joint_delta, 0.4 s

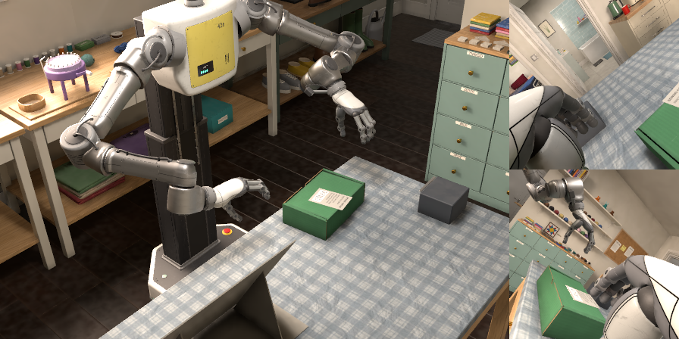R joints 17 68 -22 99 136 -50 -75, 566 -313 1015, 20 54 -82, 28 77 58, 84, tips 10 0 133, 25 101 136, 7 101 136, -11 101 131. L joints 49 48 -63 125 18 -81 77, 627 119 1069, 20 -2 -98, -97 11 -20, 83, tips 11 -1 134, 25 -101 136, 6 -101 135, -12 -101 132. Torso joints 845. Base. Camera 1544 -1327 2059, -57 61 -55, 74 67 -4

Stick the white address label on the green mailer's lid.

R500500499501499501501499t500500500i500500500m500500500r500500500 L496509502506499507495501t500499501i500500500m500499500r500500500 B500500500
